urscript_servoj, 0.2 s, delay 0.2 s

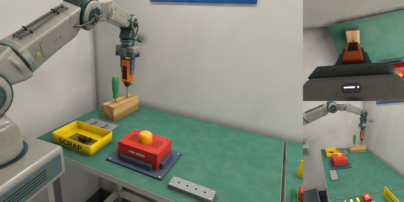R joints 10 57 19 48 -16 76 16, 745 -25 205, 0 0 -100, -20 -98 0, 42. Torso joints 547. Base. Camera -272 -551 486, 87 34 -35, 38 -93 4
servoj([0.1675, 0.9964, 0.3301, 0.8427, -0.2793, 1.3341, 0.2855])
rq_move(158)
set_torso([0.547])
set_base([0.000, 0.000, 0.0000])

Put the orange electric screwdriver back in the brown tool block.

servoj([0.1685, 1.0198, 0.3204, 0.8910, -0.2827, 1.2627, 0.2928])
rq_move(182)
